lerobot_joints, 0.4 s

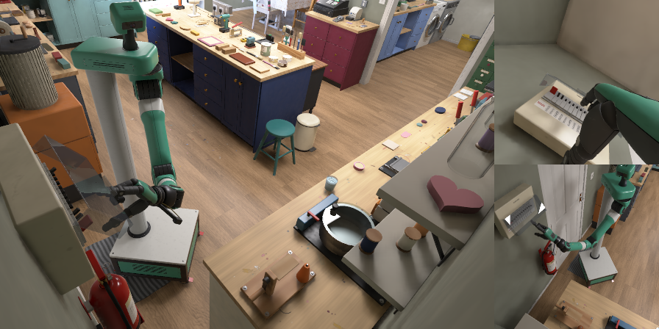R joints 66 42 85 -113 -46 67, 216 -764 558, -64 -77 6, 11 -1 99, 89, tips 21 -14 152, 22 136 150, 8 55 93. Camera 581 -1273 1218, 0 75 -66, 99 7 8
{"j1.pos": 65.9, "j2.pos": 42.0, "j3.pos": 85.1, "j4.pos": -113.4, "j5.pos": -45.8, "j6.pos": 66.9, "grip.pos": 74, "thumb_x.pos": 21.4, "thumb_y.pos": -13.8, "thumb_z.pos": 151.8, "index_x.pos": 21.6, "index_y.pos": 135.6, "index_z.pos": 150.4, "middle_x.pos": 8.2, "middle_y.pos": 54.8, "middle_z.pos": 92.8}

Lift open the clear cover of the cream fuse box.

{"j1.pos": 61.4, "j2.pos": 47.5, "j3.pos": 90.5, "j4.pos": -101.0, "j5.pos": -47.9, "j6.pos": 48.5, "grip.pos": 74, "thumb_x.pos": 21.2, "thumb_y.pos": -13.5, "thumb_z.pos": 151.9, "index_x.pos": 21.8, "index_y.pos": 134.6, "index_z.pos": 151.0, "middle_x.pos": 8.2, "middle_y.pos": 54.1, "middle_z.pos": 93.1}
